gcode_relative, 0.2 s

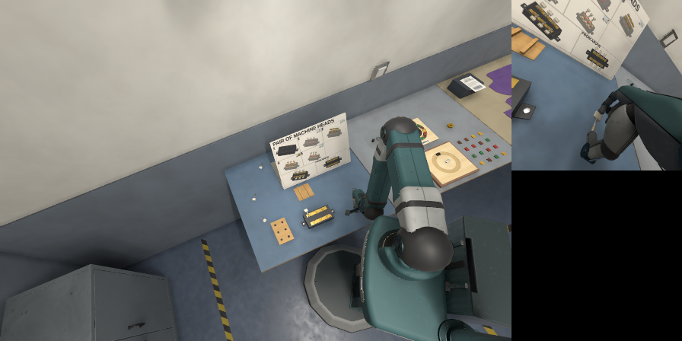R 131 -307 45, 0 0 -100, 19 -98 0, 24, tips 16 20 106, 16 74 107, 6 44 64. Base. Camera 337 203 1205, 25 -43 -87, -95 -29 -13

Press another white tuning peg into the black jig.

G91 G1 X37.2 Y6.7 Z4.7 A0.3 B-0.5 C6.4 S9.3
M100 (middle) 0.0 1.0 -0.7
